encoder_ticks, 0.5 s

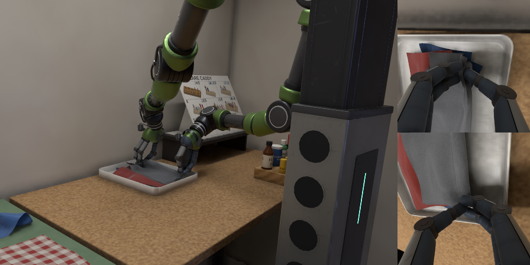R joints 3 5 82 61 -94 80, 486 -96 845, 1 36 -93, 11 -93 -36, 0, tips 0 -3 141, 12 3 143, -12 6 145. L joints -27 46 23 20 -48 107, 674 -57 841, 19 28 -94, 12 -96 -26, 3, tips 0 9 144, 12 -10 145, -12 -11 146. Torso joints 715. Base. Camera -419 752 1226, 69 -70 -19, -71 -71 6
2080,2103,2979,2737,976,2964,0,0,-3,141,12,3,143,-12,6,145,1744,2576,2311,2281,1502,3262,3,0,9,144,12,-10,145,-12,-11,146,715,0,0,2048

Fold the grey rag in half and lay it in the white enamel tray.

2080,2103,2980,2737,976,2964,1,0,9,135,12,-4,140,-12,-6,139,1745,2585,2291,2285,1512,3255,0,0,-8,135,12,4,140,-12,3,139,715,0,0,2048
